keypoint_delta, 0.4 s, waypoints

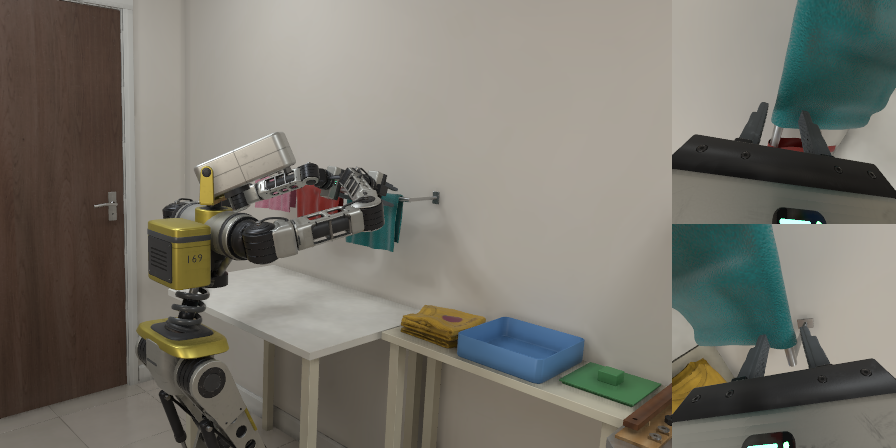R 197 222 2019, 69 31 65, 23 -95 22, 44. L 62 221 2160, 69 31 65, -22 95 -21, 44. Base. Camera 649, 1 16 99, 100 -4 0

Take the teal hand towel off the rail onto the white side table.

R512506512500499501500499501 L512506513500500500500500500
